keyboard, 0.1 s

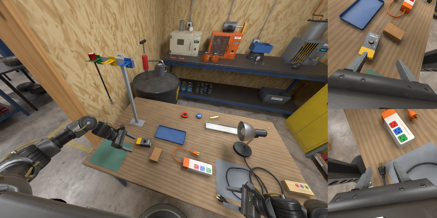R 306 663 100, -53 79 32, 52 0 86, 60. L -207 650 368, 67 74 0, -1 0 -100, 82. Base. Camera 733, 0 68 73, 100 0 0

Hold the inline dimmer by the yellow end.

-
